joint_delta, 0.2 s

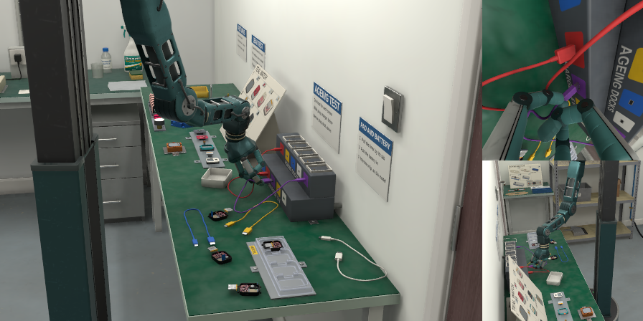R joints -53 13 68 10 -72 81, 375 296 46, 53 -14 -83, 67 -54 52, 9, tips 0 -7 143, -18 -11 99, -9 5 149. Torso joints 836. Base. Camera 294 -1477 775, 1 94 -35, 100 -1 1

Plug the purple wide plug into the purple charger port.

R507517480499513487491t500504504i500500501m517490489 B500500500
